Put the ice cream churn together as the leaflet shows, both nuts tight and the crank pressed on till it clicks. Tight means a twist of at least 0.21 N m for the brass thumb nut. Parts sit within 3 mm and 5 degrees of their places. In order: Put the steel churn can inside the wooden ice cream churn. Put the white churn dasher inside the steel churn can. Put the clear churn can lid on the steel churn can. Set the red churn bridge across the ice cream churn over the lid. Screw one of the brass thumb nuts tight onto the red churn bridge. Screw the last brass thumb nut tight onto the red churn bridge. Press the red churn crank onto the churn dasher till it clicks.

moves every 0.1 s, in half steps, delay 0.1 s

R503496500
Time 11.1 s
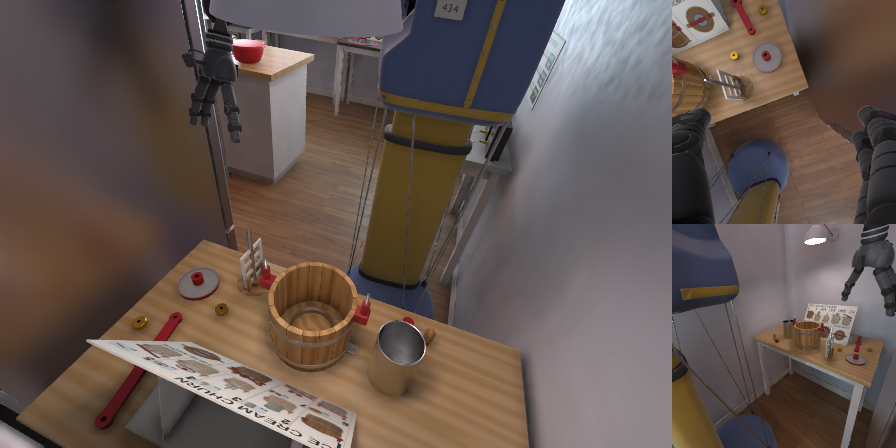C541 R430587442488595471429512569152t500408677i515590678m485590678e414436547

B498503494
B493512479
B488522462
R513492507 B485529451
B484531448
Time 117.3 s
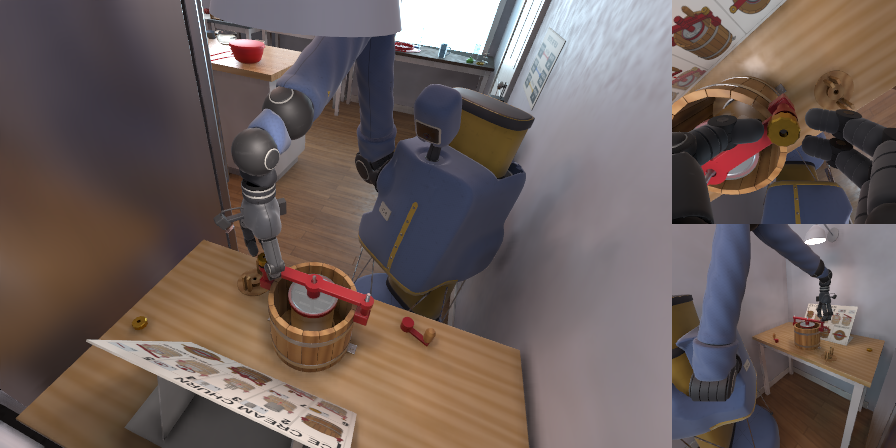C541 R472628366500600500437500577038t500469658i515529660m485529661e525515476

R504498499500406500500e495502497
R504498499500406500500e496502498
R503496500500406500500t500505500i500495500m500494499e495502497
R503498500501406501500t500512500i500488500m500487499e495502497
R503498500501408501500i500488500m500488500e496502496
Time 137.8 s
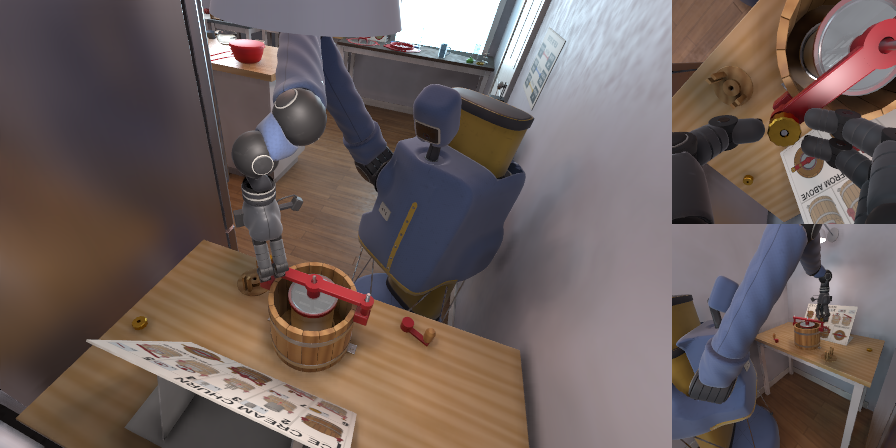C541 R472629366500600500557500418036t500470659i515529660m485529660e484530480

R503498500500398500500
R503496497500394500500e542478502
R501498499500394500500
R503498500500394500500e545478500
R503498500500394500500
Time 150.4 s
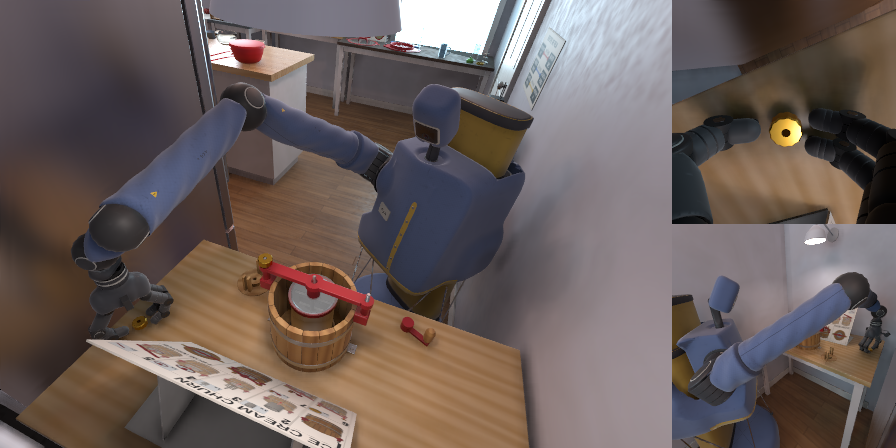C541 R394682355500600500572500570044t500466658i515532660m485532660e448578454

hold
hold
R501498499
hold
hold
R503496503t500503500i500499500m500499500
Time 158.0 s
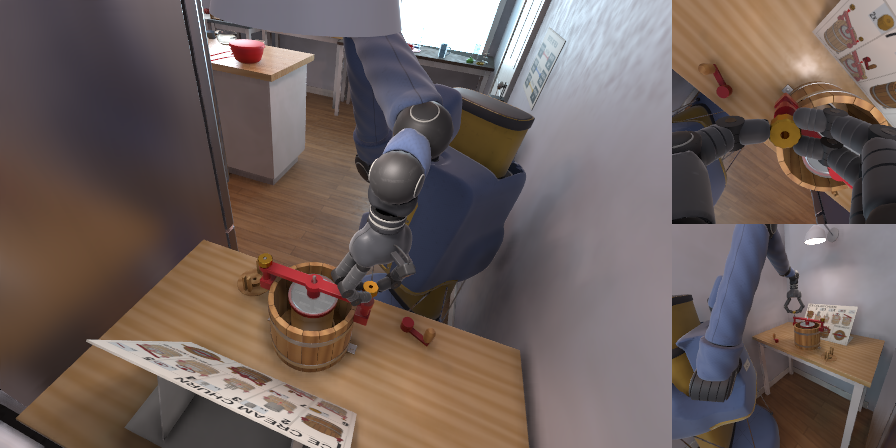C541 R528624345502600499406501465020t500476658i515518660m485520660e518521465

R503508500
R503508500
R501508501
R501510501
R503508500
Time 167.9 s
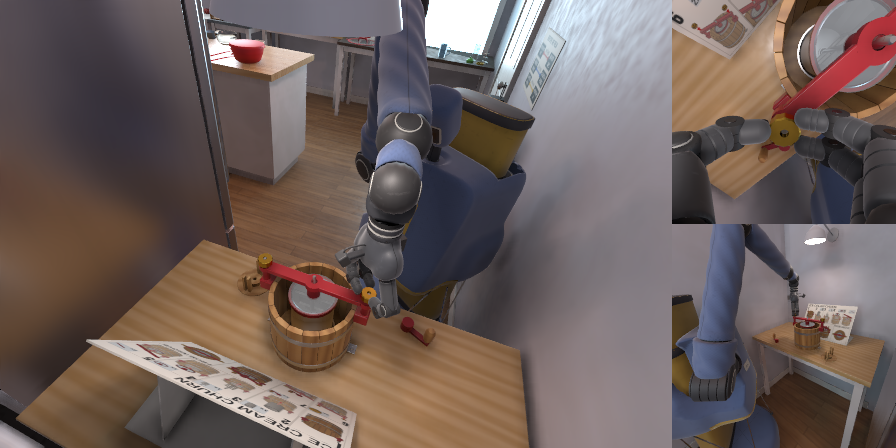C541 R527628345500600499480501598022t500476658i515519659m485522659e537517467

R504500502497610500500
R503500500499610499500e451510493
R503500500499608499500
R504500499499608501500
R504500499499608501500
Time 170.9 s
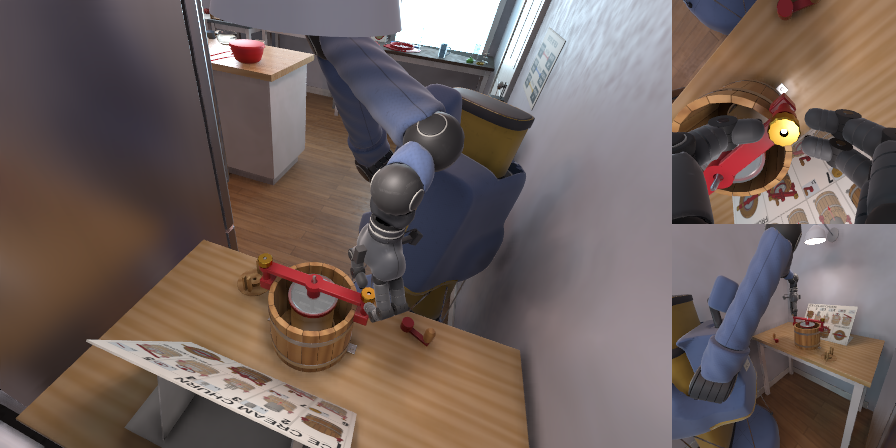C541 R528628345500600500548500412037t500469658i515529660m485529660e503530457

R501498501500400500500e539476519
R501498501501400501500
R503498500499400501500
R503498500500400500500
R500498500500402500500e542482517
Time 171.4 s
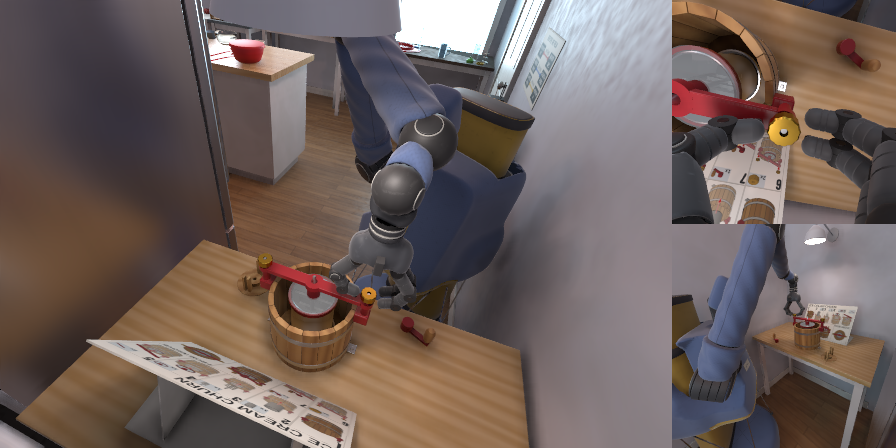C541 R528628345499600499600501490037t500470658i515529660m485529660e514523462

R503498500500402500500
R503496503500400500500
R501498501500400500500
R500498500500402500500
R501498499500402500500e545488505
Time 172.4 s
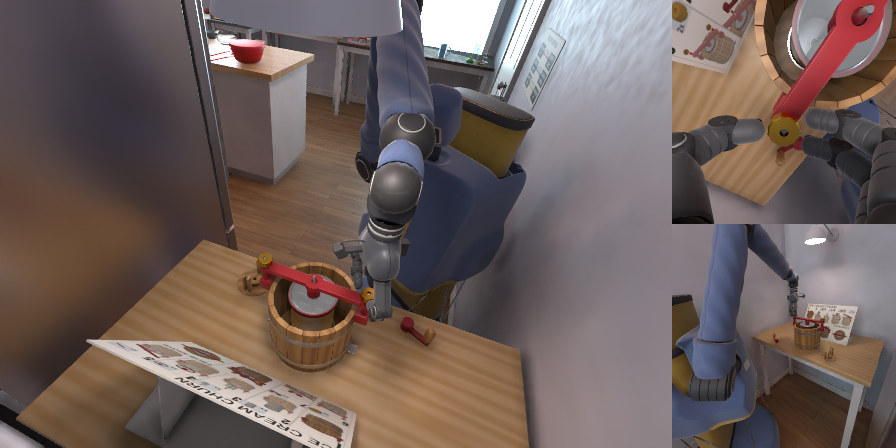C541 R527628345500600499466501594037t500470658i515529660m485529660e540516467

R501498501500404500500i500488500m500488500
R503498500500436500500t500499500i500501500m500501500
R500498503500476500500t500501497i500502498m500502498
R500500503500496500500t500507494i500497496m500497496
Rt500513492i500492495m500492495
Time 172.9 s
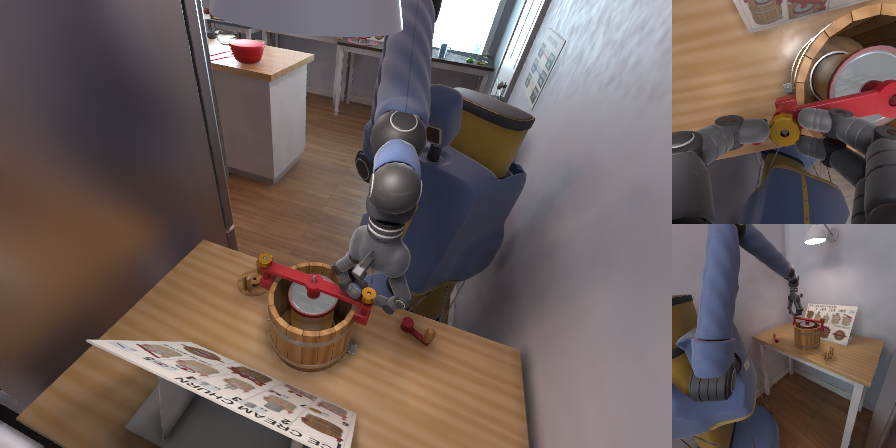C541 R527628345500600499420501560026t500474658i515523659m485524659e547516466

Rt500512494m500493497
R500496503500504500500t500514494i500491497m500490497
R500496503499536499500
R501496504499576499500
R501498504499596499500m500489496
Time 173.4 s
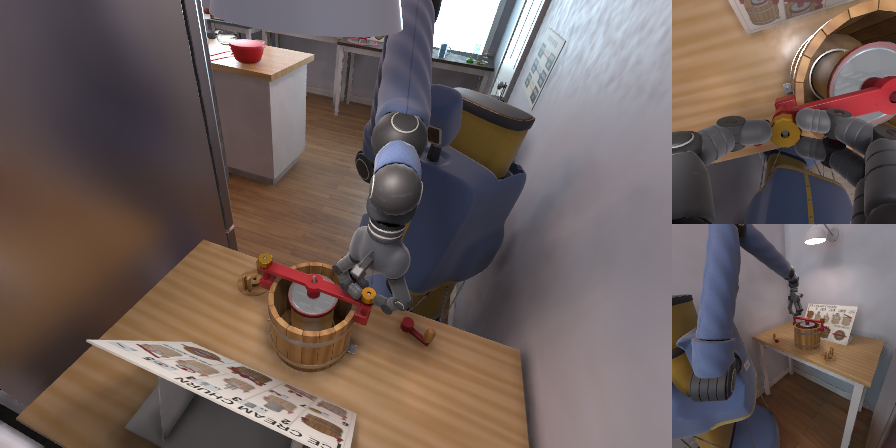C541 R528628345500600499432501574021t500477658i515520658m485522658e543516466

R501498504499600499500
R503498503497602500500e456504502
R503498503497602500500
R503500503497602500500
R504500502500600500500
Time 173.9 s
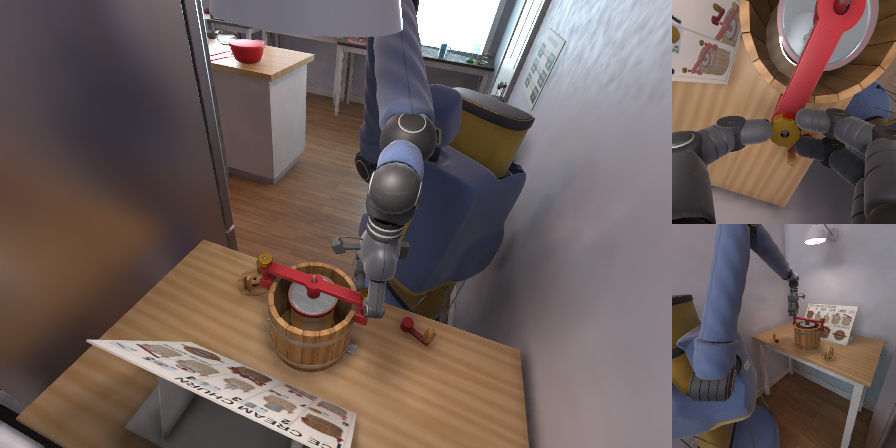C541 R527628345500600499520501598021t500477658i515520658m485522659e531517467

R504500502500600500500e457510490
R504500502497602500500
R506500500499602501500
R504500499499602501500e460518485
R504500499499600501500
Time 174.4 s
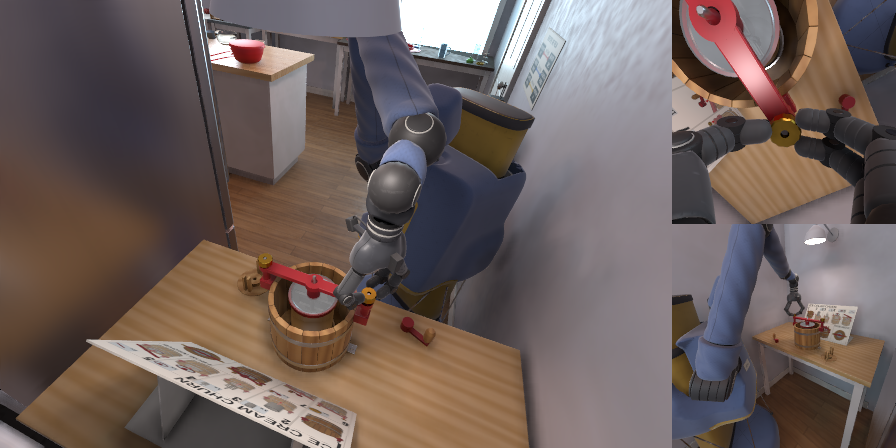C541 R527628345500600499591500540021t500477658i515520658m485522659e518521465

R504500499499600501500
R503500497500602500500e462522478
R503500497501602501500
R503500497500600503500
R503500497500600503500
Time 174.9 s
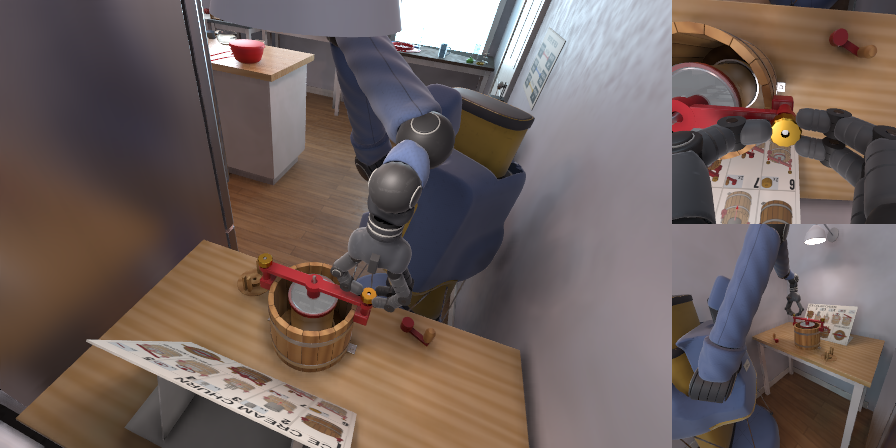C541 R527628346500600499590500457021t500477658i515520658m485522659e509526461

R502500496501600501500e468526473
R502500496500602500500
R500500497500602500500e469528474
R500500497501598499500t500512494i500492497m500491496
R500500497503570500500t500505498i500497499m500496499e490516482
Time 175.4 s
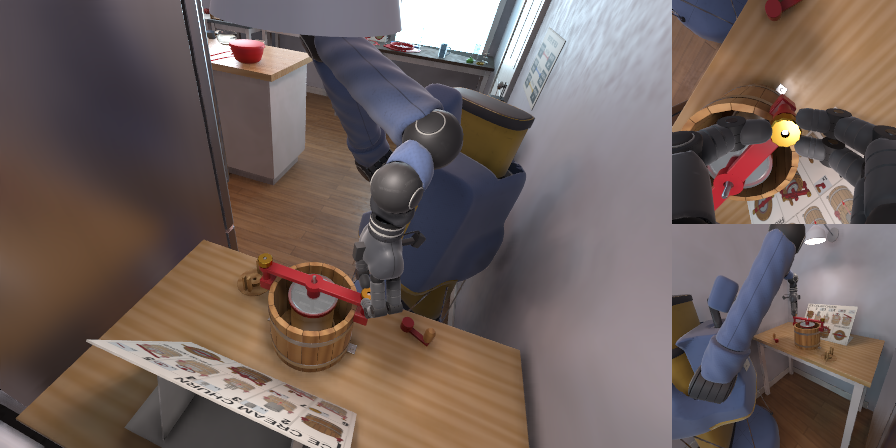C541 R528628346500600499508499400021t500477658i515520658m485522659e496535455

R499500499503532500500t500499500i500501500m500501500e509498495
Rt500498500i500502500m500502500
Rt500497500i500504500m500504500
Rt500497500i500505500m500505500
Rt500495501i500506501m500505501
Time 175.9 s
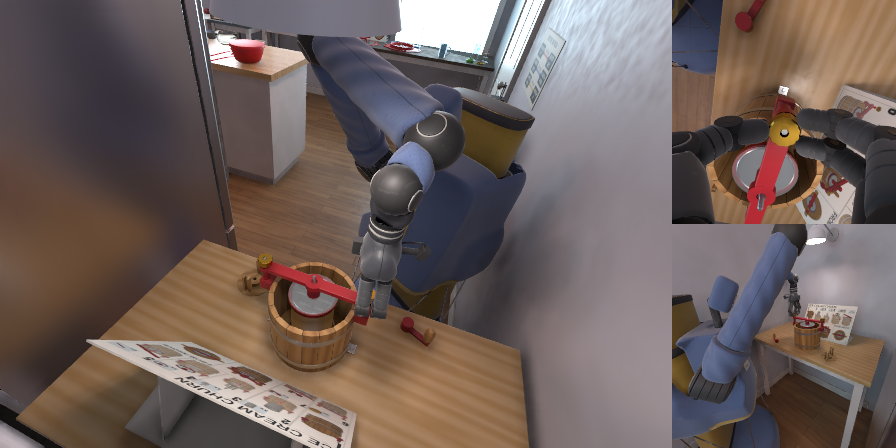C541 R527629345500600500486500401027t500473658i515523658m485524659e497534454

Rt500495500
Rt500497500i500503501
R503498500500498500500i500502501
R503498500500464500500t500501500m500501500
R503498500501422501500e529478514
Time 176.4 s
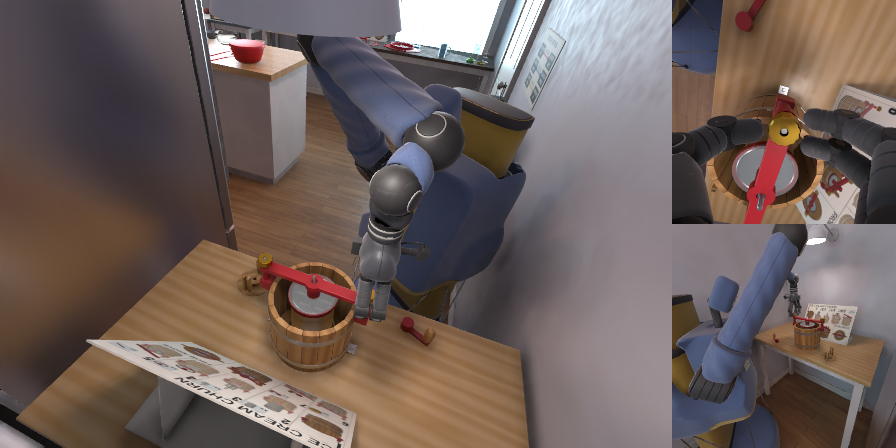C541 R527629345500600500490500400037t500469658i515528660m485528660e498533455

R503498500500400503500
R503498500500394500500e540472521
R501498501500396500500
R500496500500396500500
R500498500500396500500e541478519
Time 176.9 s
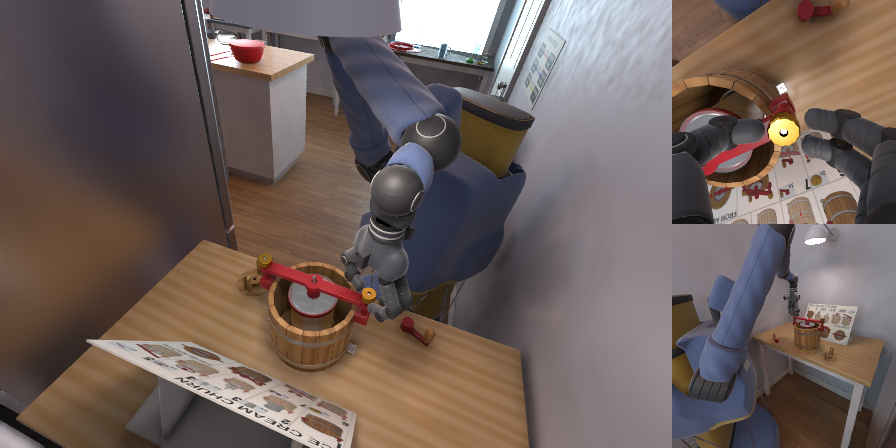C541 R528628345499600500575500434036t500470658i515529660m485529660e509526460

R503500500500396500500
R504498502500396500500
R501496501500394500500
R500496500500396500500e546482515
R500498500499396501500
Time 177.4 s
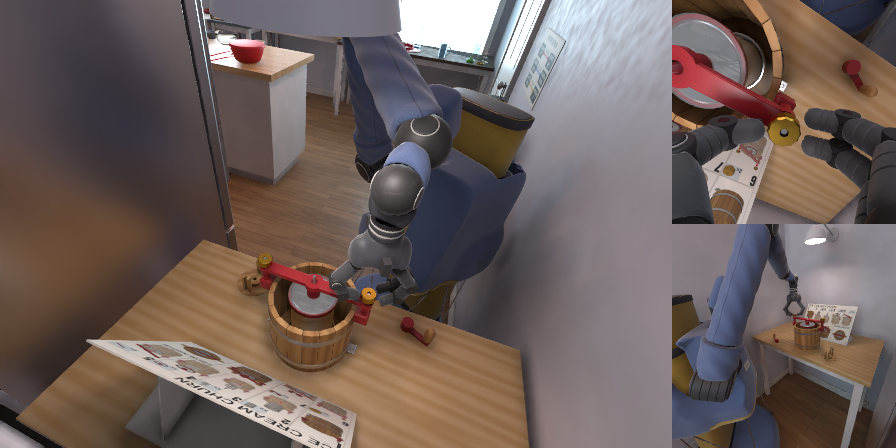C541 R527628345500600499596501529036t500470658i515529660m485529660e522520465

R503498500499396501500
R503498500500396500500
R500498500500396500500e545490505
R501498501500396500500
R503498500500396500500
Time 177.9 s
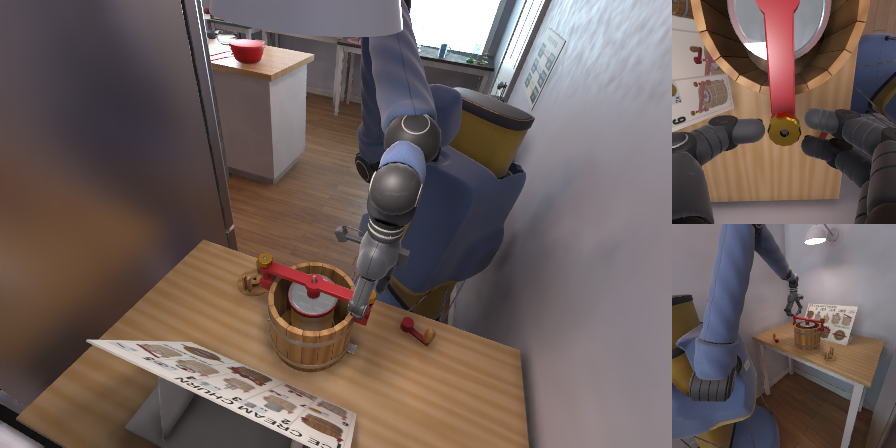C541 R527629345500600499536501593036t500470658i515529660m485529660e532517467

R503498500500396500500t500503500i500498500m500498500
R503498500500396500500t500511500i500489500m500489500
R501498501500400500500t500512500i500488500m500488500e546498494
R501498501500432500500t500499500i500501500m500501500
R500498503500474500500t500501497i500502498m500502498
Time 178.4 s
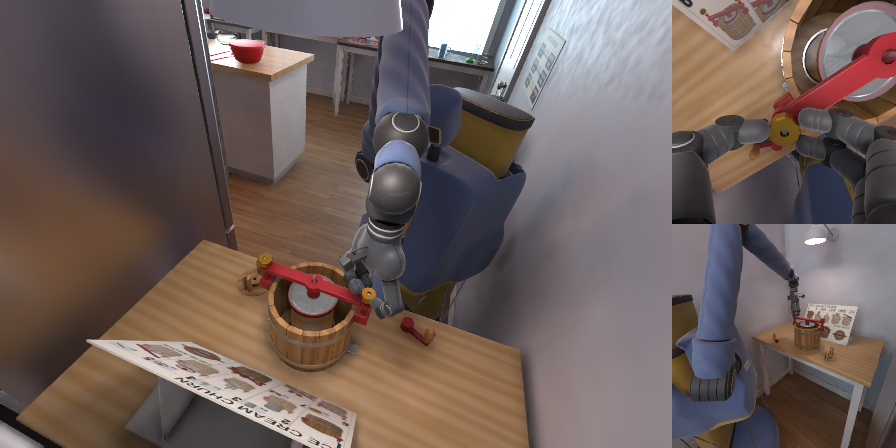C541 R528628345500600499441501581022t500476659i515521660m485521660e545516466

Rt500507494i500497496m500496496
Rt500513493i500491495m500491495
hold
R500498503500504500500t500515494i500491498m500490497
R500498503500538500500t500514494m500489497
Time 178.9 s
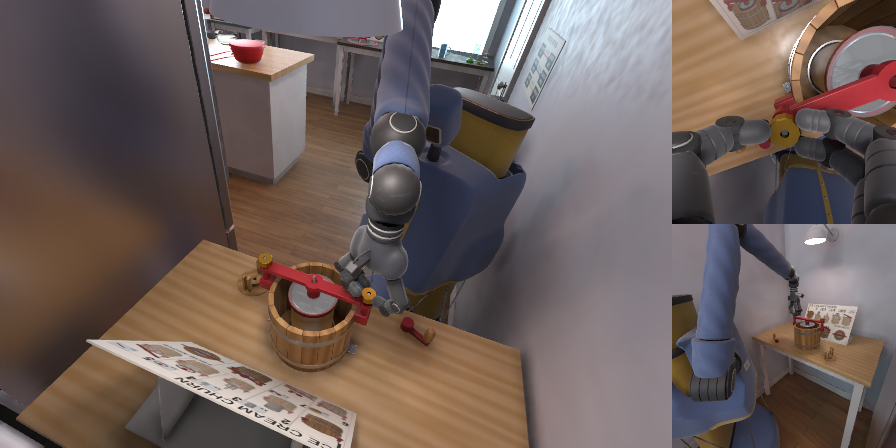C541 R528628345500600499432501573022t500476657i515520657m485522658e547516466

R503498503497580500500
R501500504497602500500t500514493i500491496m500489495
R503500503499606499500
R503500503499606499500e449506500
R503500503497608500500
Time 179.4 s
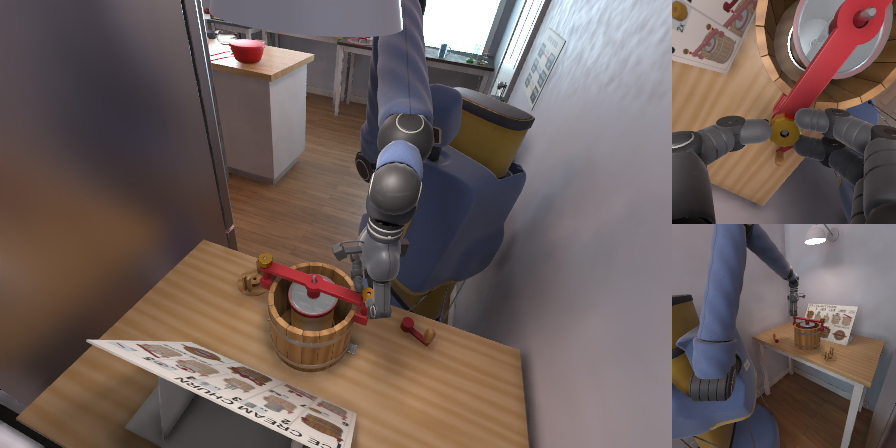C541 R527628345500600499493501600021t500476658i515520658m485522659e538516467

R504500502497608500500
R504500502497608500500
R503500500499608501500e454514490
R504500499499608501500
R504500499499606501500e454518485
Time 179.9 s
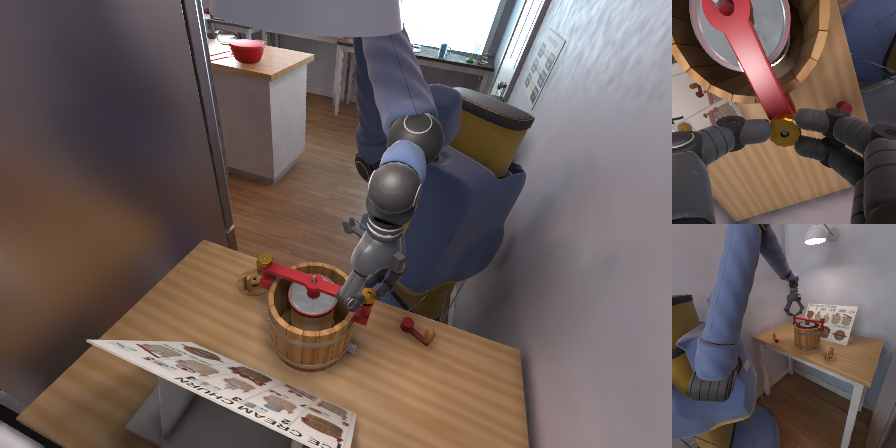C541 R527628345500600499587501550021t500476658i515520658m485522659e522520465

R504500499499606501500
R504500499499606501500e457520479
R503500497500608500500
R503500497500608500500e460524476
R503500497500606503500
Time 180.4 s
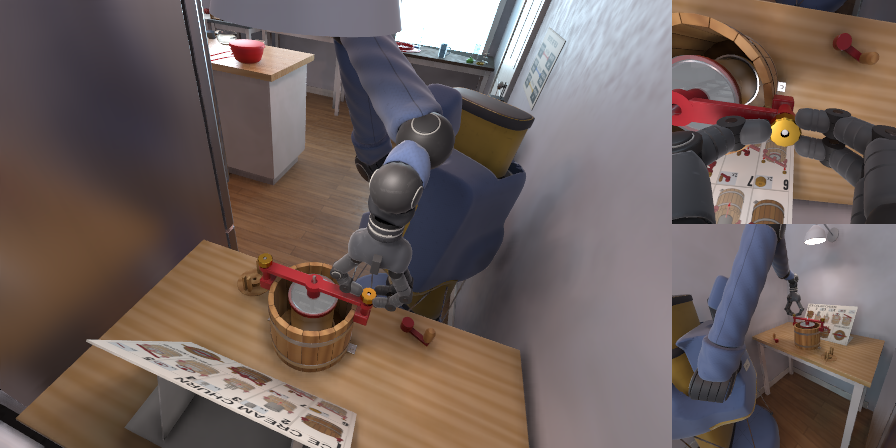C541 R528628346500600499589500454021t500477658i515520658m485522659e509526461

R503500497500606503500
R502502496500608500500e460530474
R500502497500608500500
R500500497501604501500t500512494i500492497m500490496
R500500497503572500500t500505498i500497499m500496499
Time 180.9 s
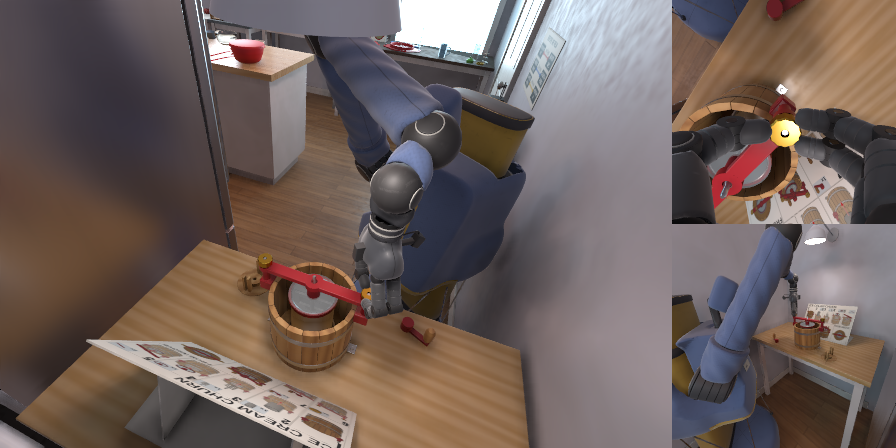C541 R528628346500600499519499402021t500477658i515520658m485522659e499532457

R499500499503534500500t500499500i500501500m500501500
Rt500498500i500502500m500502500
Rt500497500i500504500m500504500
Rt500497500i500504500m500505500
Rt500495500i500506500m500505500
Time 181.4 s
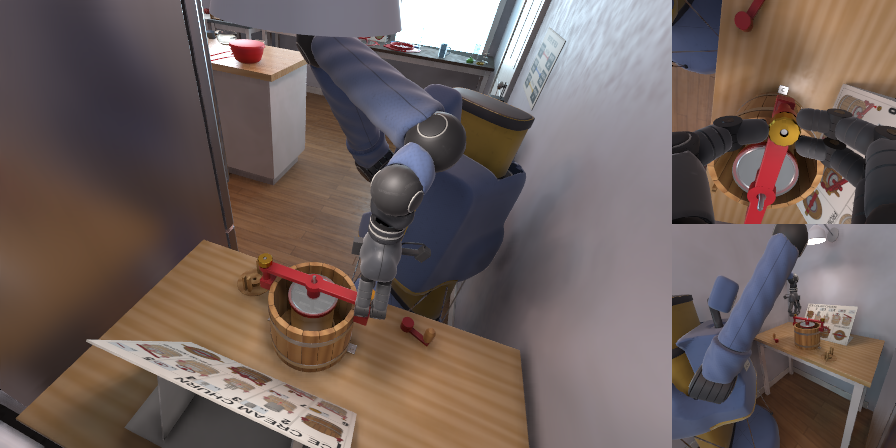C541 R527629345500600500485500401028t500473658i515522658m485524659e497535454

Ri500505501m500504501
Rt500498500
R503498500500498500500i500502501
R503498500500464500500e514488509
R503498500500422500500i500501501
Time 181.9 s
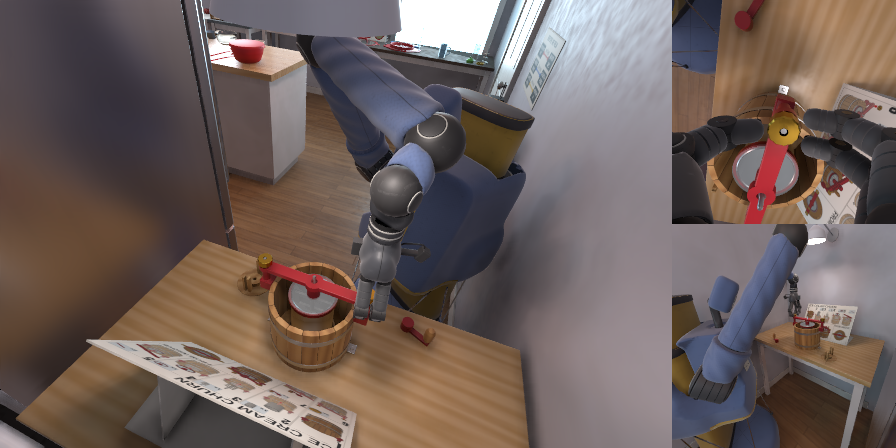C541 R527629345500600500489500401036t500469658i515528659m485529660e498534454

R504498502500400500500e534472520
R501500501500396500500
R501498501500394500500
R501498499500396500500e541476519
R503498500500396500500
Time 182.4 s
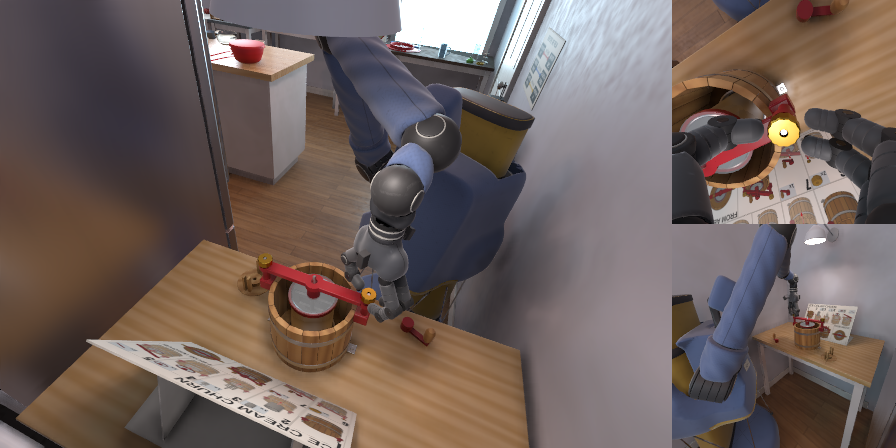C541 R527629345499600500575500434037t500469658i515529660m485529660e509526460

R501496501499396501500
R501498501500396500500e543480518
R500498500500396500500
R503498500499396501500
R501498501500396500500
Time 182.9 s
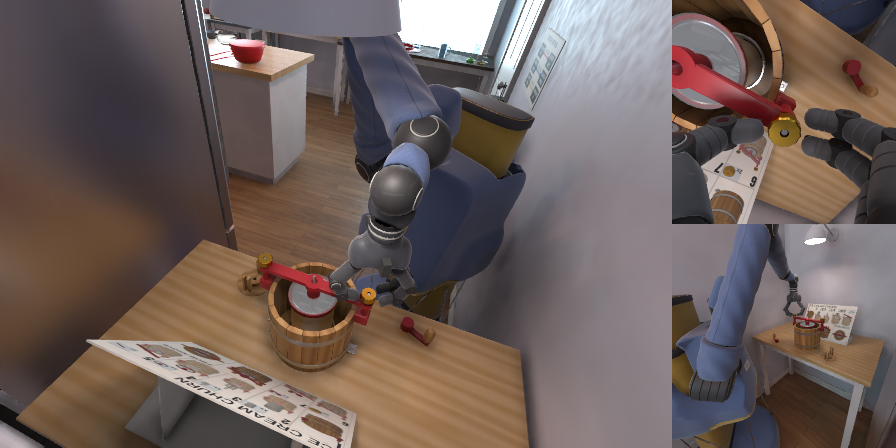C541 R527629345499600499596501528037t500469658i515529660m485529660e521520465

R501498501501396501500e546484510
R501498499500396500500
R503498500500396500500
R500498500500396500500e546492507
R501496501500396500500
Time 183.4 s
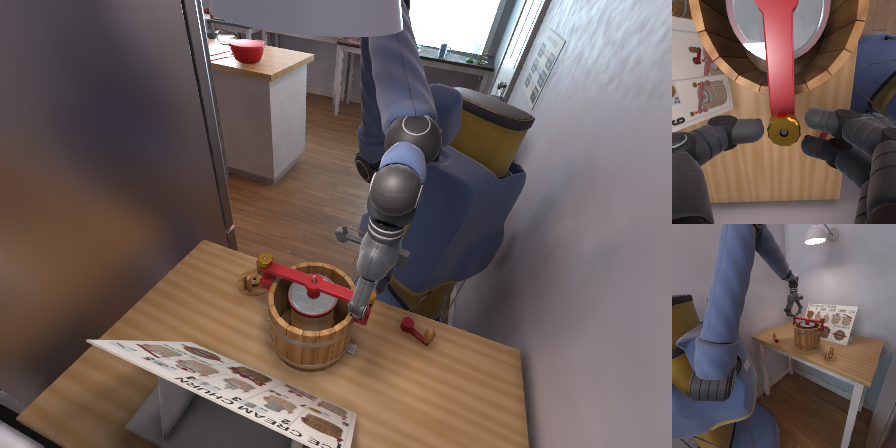C541 R528629345500600499527501596037t500469658i515529660m485529660e535517467

R503498500500396500500t500503500i500497500m500498500
R503498500500396500500t500512500i500489500m500489500
R500498500500398500500t500512500i500488500m500488500
R501498501500432500500t500501499i500499499m500499499e530500495
R501500504500474500500t500503496i500500497m500499497
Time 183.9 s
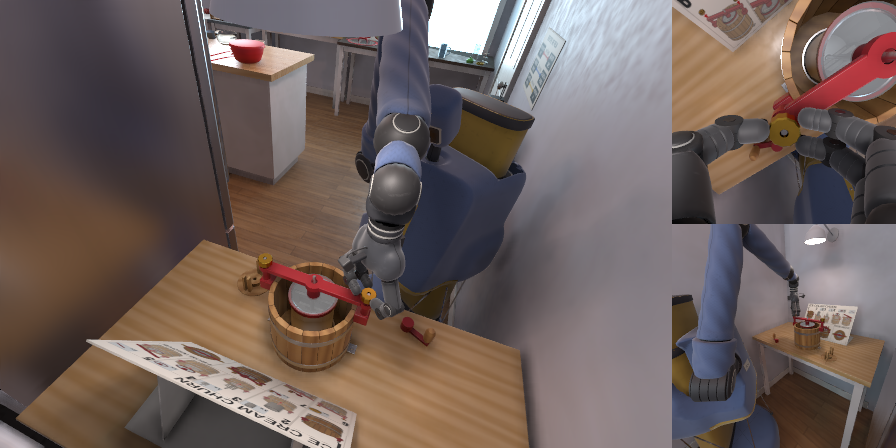C541 R528629345500600499436501577022t500476660i515520660m485521661e546516466

Rt500509493i500496495m500495495
Rt500512493i500493496m500492496
R500496503499506499500t500514494i500490497m500490497
R501496501499538499500t500514494
R501498501499580499500
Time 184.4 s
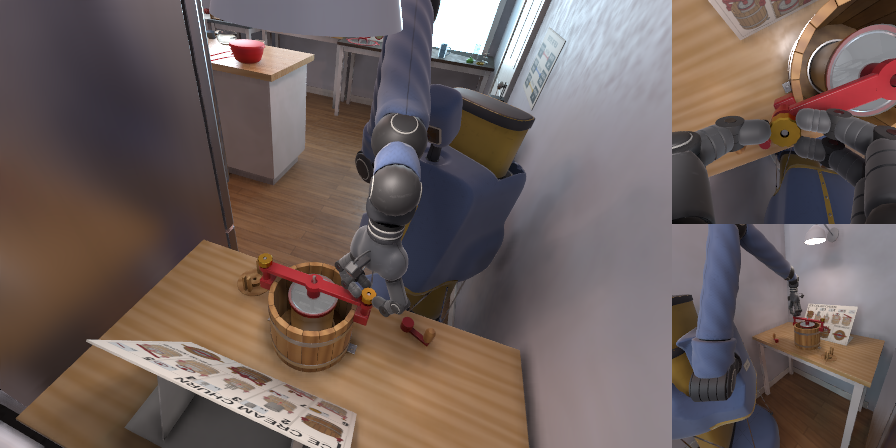C541 R528629345500600499436501577022t500476658i515520658m485521658e545516466

R501498501499600499500t500514493
R501500501497606500500e453504502
R501500501499606501500
R501500501499606499500
R501500501497604500500
